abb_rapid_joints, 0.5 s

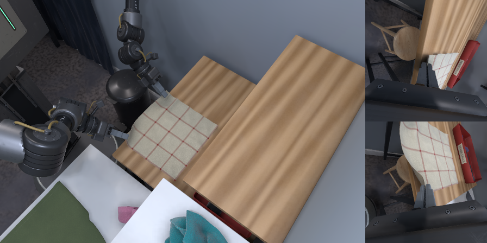R joints 73 -9 -134 105 -44 -75 -75, 430 46 840, 69 31 -65, 71 -14 69, 2. L joints 42 56 -99 115 15 -51 -16, 469 281 824, 68 -13 -72, 71 -14 69, 2. Torso joints 824. Base. Camera 857 -269 1842, -23 41 -88, 90 44 -3
T_ROB_R: MoveAbsJ [73.4,-8.9,-133.9,104.5,-44.3,-74.9,-75.3], vmax, fine, tool0;
T_ROB_R: g_MoveTo 1.9;
T_ROB_L: MoveAbsJ [41.6,55.7,-98.7,114.9,15.1,-51.0,-16.3], vmax, fine, tool0;
T_ROB_L: g_MoveTo 2.0;
Set_torso [824.2];
Set_base [0.0,0.0,0.0];

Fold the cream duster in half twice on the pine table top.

T_ROB_R: MoveAbsJ [79.5,-4.3,-130.1,107.3,-40.9,-67.5,-80.3], vmax, fine, tool0;
T_ROB_R: g_MoveTo 2.9;
T_ROB_L: MoveAbsJ [52.6,54.9,-93.2,116.0,-16.6,-52.0,8.1], vmax, fine, tool0;
T_ROB_L: g_MoveTo 3.0;
Set_torso [822.7];
Set_base [-0.1,0.0,0.0];
